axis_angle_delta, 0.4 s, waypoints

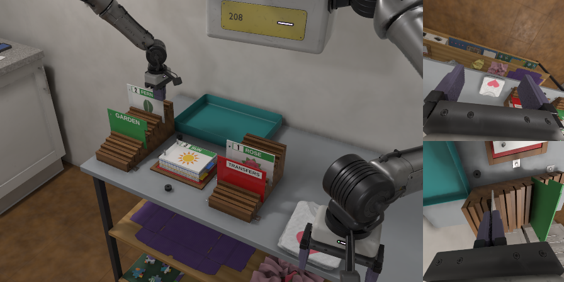R -137 -439 207, 0 0 -100, 99 -12 0, 2. L 536 289 387, 0 0 -100, 0 -100 0, 94. Base. Camera 1016 275 943, -75 -33 -57, -40 92 0

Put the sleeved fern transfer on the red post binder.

right position: 0.0 0.8 5.2; rotation: -0.18 -0.98 -0.01 3.6; gripper: 0.0
base: 0.0 0.0 0.0
